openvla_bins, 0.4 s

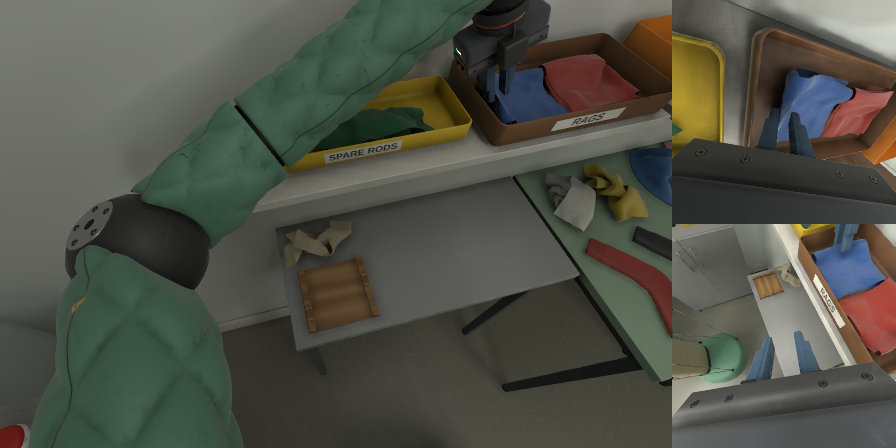R 483 -109 393, -66 32 68, -4 -92 38, 29. L 264 -221 517, 39 41 82, 89 -41 -22, 15. Base. Camera 748, -3 -52 -85

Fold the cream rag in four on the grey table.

128 128 128 128 128 128 67 125 121 115 128 128 128 35 128 128 128
